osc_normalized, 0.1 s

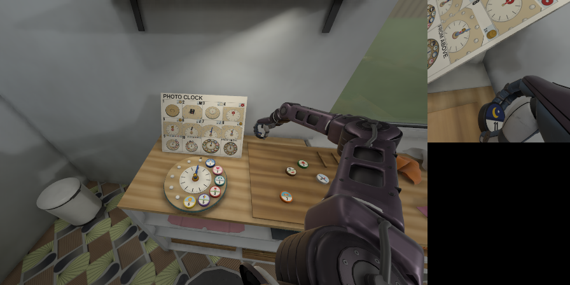R 496 -531 96, 0 0 -100, 100 2 0, 39, tips 14 11 104, 20 62 105, 5 64 105, -9 36 47, -18 35 43. Base. Camera 123 -45 555, 64 -37 -67, -50 -87 0

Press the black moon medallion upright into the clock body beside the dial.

[-0.086, 0.095, 0.002, -0.012, 0.000, -0.024, 0.40, 0.000, 0.000, 0.000, 0.000, 0.000, 0.000, 0.000, 0.000, 0.000, 0.000, 0.000, 0.000, 0.000, 0.000, 0.000, 0.000, 0.000, 0.000]
